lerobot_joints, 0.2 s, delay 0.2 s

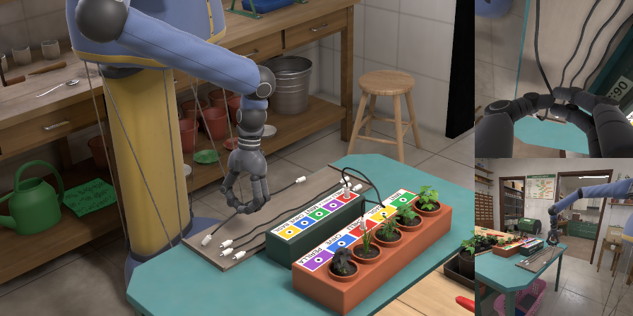R joints 101 58 -131 111 -71 -15 145, 621 -514 856, -2 -26 -96, 100 -5 0, 0, tips 0 -11 160, 15 7 161, -15 4 160. Torso joints 790. Base. Camera 1501 -1843 1878, -49 73 -47, 85 52 -7
{"j1.pos": 101.2, "j2.pos": 57.5, "j3.pos": -131.4, "j4.pos": 110.9, "j5.pos": -70.7, "j6.pos": -14.5, "j7.pos": 144.6, "grip.pos": 0, "thumb_x.pos": 0.0, "thumb_y.pos": -11.2, "thumb_z.pos": 159.7, "index_x.pos": 15.2, "index_y.pos": 6.7, "index_z.pos": 161.0, "middle_x.pos": -15.2, "middle_y.pos": 4.1, "middle_z.pos": 160.3, "t1.pos": 790.0, "forward.pos": 0.0, "left.pos": 0.0, "turn_left.pos": 0.0}

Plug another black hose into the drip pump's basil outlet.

{"j1.pos": 93.2, "j2.pos": 63.4, "j3.pos": -122.6, "j4.pos": 108.2, "j5.pos": -64.8, "j6.pos": -11.1, "j7.pos": 139.5, "grip.pos": 0, "thumb_x.pos": 0.0, "thumb_y.pos": -3.2, "thumb_z.pos": 154.7, "index_x.pos": 15.2, "index_y.pos": -0.2, "index_z.pos": 157.2, "middle_x.pos": -15.2, "middle_y.pos": -0.4, "middle_z.pos": 157.6, "t1.pos": 790.2, "forward.pos": 0.0, "left.pos": 0.0, "turn_left.pos": 0.0}
